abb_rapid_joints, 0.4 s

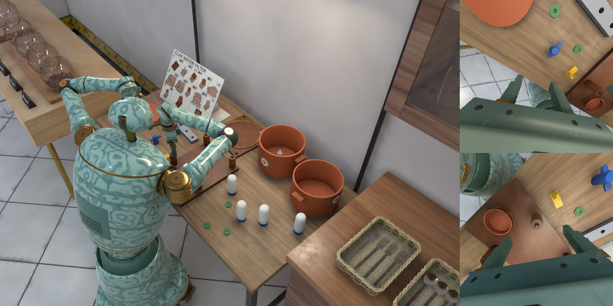R joints 113 8 -79 115 -127 124 -75, 409 22 144, 0 0 -100, 65 76 0, 103. L joints 139 66 -97 134 -109 117 33, 423 259 182, 0 0 -100, 8 -100 0, 54. Torso joints 112. Base. Camera -508 -930 1429, 57 39 -72, 55 -83 -1
T_ROB_R: MoveAbsJ [113.4,8.3,-79.1,114.6,-126.8,123.5,-75.2], vmax, fine, tool0;
T_ROB_R: g_MoveTo 103.5;
T_ROB_L: MoveAbsJ [139.1,65.9,-97.3,133.7,-108.8,116.6,33.4], vmax, fine, tool0;
T_ROB_L: g_MoveTo 54.4;
Set_torso [112.5];
Set_base [0.0,0.0,0.0];

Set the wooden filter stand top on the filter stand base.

Set_base [26.0,11.5,1.7];
